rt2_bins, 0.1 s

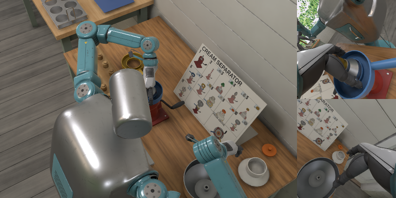R 421 -239 263, 0 0 -100, 100 0 0, 96, tips 15 -12 123, 21 106 124, 4 106 125. L 381 213 169, -3 -5 -100, 47 88 -6, 96, tips 21 14 122, 22 -100 124, 4 -99 125. Base. Camera -69 -581 1333, 30 53 -80, 86 -51 -1

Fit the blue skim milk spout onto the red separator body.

0 128 128 128 128 128 128 0 128 128 128 128 128 128 128 128 128 128 128 129 128 128 128 30 129 138 127 128 122 127 128 121 129 128 128 128
